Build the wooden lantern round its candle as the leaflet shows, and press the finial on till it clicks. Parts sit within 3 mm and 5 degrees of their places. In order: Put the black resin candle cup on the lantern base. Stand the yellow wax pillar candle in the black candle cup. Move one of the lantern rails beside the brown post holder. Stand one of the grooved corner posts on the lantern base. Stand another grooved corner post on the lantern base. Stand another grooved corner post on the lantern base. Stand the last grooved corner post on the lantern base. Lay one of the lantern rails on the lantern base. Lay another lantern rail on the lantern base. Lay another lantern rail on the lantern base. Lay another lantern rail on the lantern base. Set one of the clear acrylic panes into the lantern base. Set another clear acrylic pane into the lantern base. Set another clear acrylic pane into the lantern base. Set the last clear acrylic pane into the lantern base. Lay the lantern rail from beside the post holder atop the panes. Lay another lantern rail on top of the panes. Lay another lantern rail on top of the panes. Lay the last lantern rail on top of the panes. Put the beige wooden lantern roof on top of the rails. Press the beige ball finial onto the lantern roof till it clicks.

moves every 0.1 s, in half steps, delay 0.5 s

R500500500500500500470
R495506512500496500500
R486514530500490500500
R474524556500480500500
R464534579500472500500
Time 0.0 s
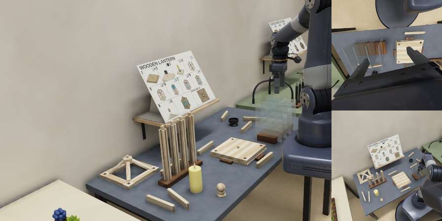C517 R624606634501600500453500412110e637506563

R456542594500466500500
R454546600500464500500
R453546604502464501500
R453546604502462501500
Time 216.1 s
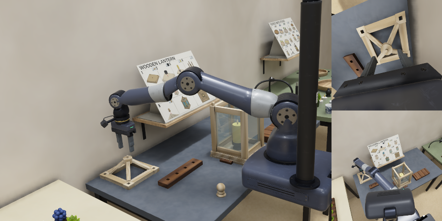C517 R441647594500600501424499565062e517570565

R503510499
hold
hold
R502498501
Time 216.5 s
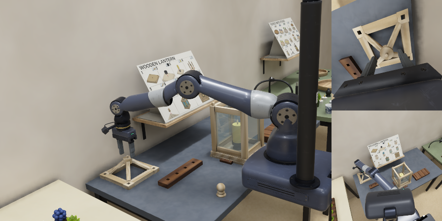C517 R441658594500600501424500565062e516574565

hold
hold
R502498501500500500460
R502498501500500500460
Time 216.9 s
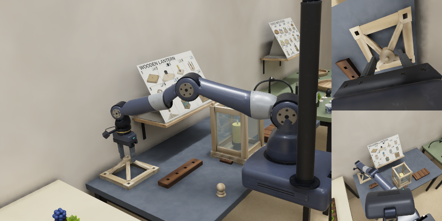C517 R441659594500600501424500565062e516575565

R503498499500500500460
R504496500499500502460
R503496499499500502460
R502498501500500500490
R502498501500500500490
R502498501500500500490
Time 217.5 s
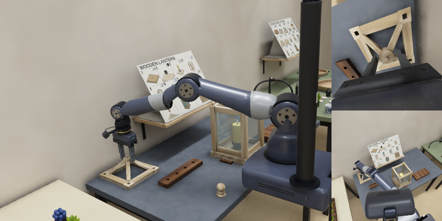C517 R441660594500600501424500565047e516576565

hold
R503498499
hold
hold
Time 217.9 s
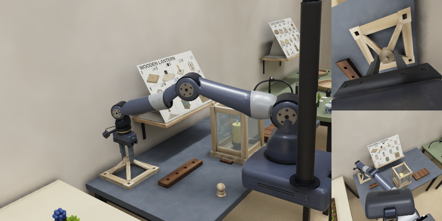C517 R441659594500600501424500565041e516575565

hold
R503474499
R507450499
R534430495
R568426490
R597430487
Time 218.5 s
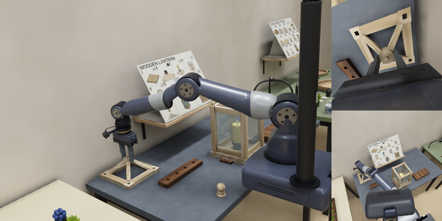C517 R441659594500600501424500565041e516575565

R614442485
R622448482
R626450482
R625452481
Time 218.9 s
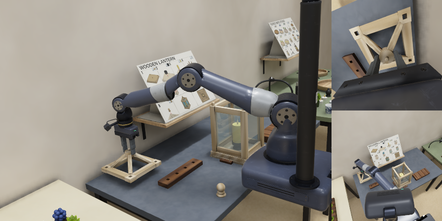C517 R448647592500600501424499565041e522558564

R625452481
R625448484
R621442488
R606426501
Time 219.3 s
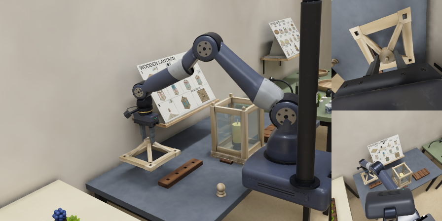C517 R474635589499600501424499565041e540533560

R592406514
R577392524
R567388532
R565388536
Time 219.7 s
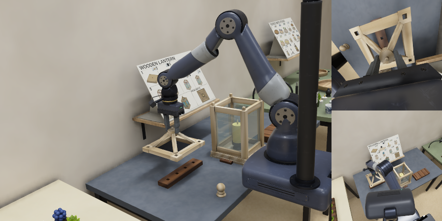C517 R501625585499600501424499565041e561517553

R571392541
R582412554
R595438565
R605462572
